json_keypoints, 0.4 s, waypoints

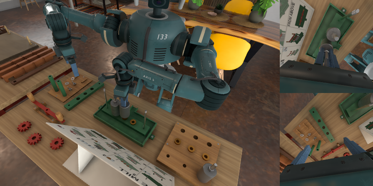R 309 -308 1027, 0 0 -100, 54 84 0, 110. L 348 -11 958, 1 0 -100, -99 -14 -1, 16. Base. Camera 740 201 1475, -66 -24 -72, -38 92 5
{"right": {"points": [309.8, -308.2, 1147.4, 274.1, -362.5, 1027.4, 344.8, -253.4, 1027.4]}, "left": {"points": [347.2, -10.8, 1078.1, 330.4, -13.9, 958.0, 365.8, -8.9, 958.2]}, "base": [0.0, 0.0, 0.000]}

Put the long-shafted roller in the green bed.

{"right": {"points": [309.2, -308.3, 1147.4, 273.6, -362.6, 1027.4, 344.4, -253.5, 1027.4]}, "left": {"points": [346.8, -11.4, 1074.7, 338.6, -15.1, 954.6, 357.4, -8.5, 954.8]}, "base": [-0.2, 0.0, 0.000]}
